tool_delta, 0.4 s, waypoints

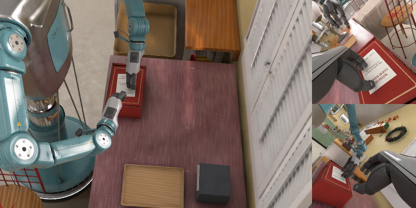R -57 1279 913, 22 74 63, 25 -67 70, 40, tips 15 20 125, 21 74 126, 4 75 125. L -15 1366 1103, 0 100 -2, 4 2 100, 43, tips 16 -17 124, 22 -76 126, 4 -76 125. Base. Camera 2224, 5 81 59, 100 -6 0

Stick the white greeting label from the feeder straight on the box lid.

R500500500500500500501t500500500i500500500m500500500 L504502497500500500499t499499500i500500500m500499500 B500500500
